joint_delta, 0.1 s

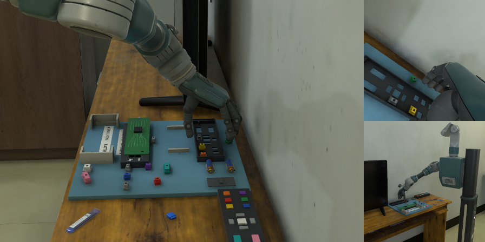R joints 79 29 -110 88 39 -64 97, 613 -75 51, -1 0 -100, 97 -26 -1, 67, tips 15 6 124, 21 88 125, 4 88 125, -12 88 122, -28 90 109. Torso joints 627. Base. Camera 253 -1047 516, 27 88 -39, 95 -30 -1

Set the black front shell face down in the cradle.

R479491498480483512507499t500499500i500500500m500500500r500500500l500500500 B500500500
